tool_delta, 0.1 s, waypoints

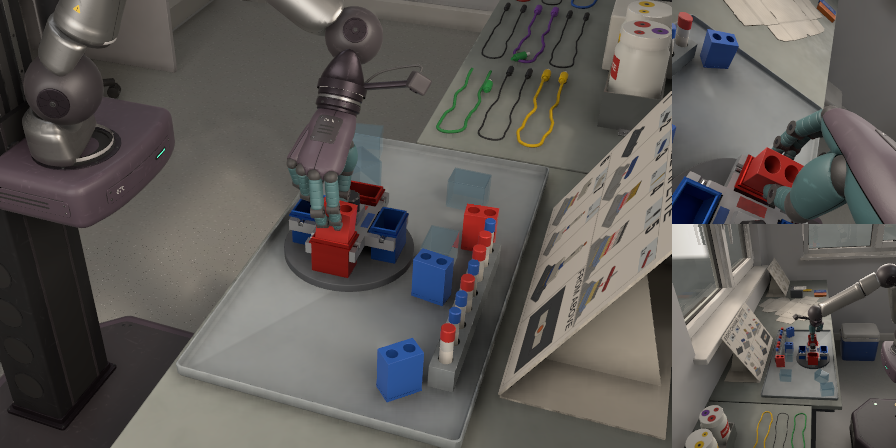R -8 668 965, 1 100 -2, -40 -1 -92, 22, tips 16 25 124, 27 61 125, 10 62 122, -10 43 56, -22 42 51. Base. Camera 778, 0 58 82, 100 1 0

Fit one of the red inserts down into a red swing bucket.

R498498518501498499485t505547477i493477490m495480492r500500500l500500500 B500501500
